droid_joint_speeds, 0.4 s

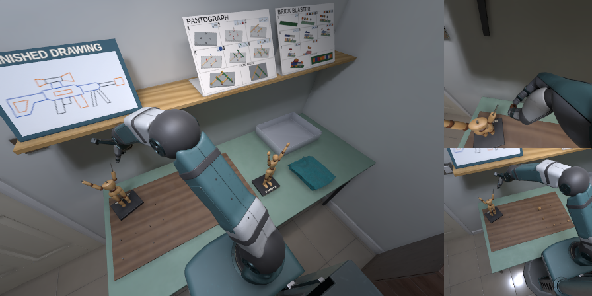R joints -26 38 87 18 52, 660 330 361, -4 51 -86, 95 -24 -19, 2, tips 15 35 124, 16 59 125, 6 46 63. Torso joints 755. Base. Head -28 47. Camera 11 136 947, 61 -32 -73, -46 -89 0

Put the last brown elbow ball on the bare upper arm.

[-0.03, 0.02, -0.13, 0.11, 0.04, 1.00, 0.000, -0.016, 0.004, -0.001, 0.015, 0.005, 0.000, -0.002, 0.003, 0.000, 0.000, 0.000, 0.000, 0.00, 0.00]
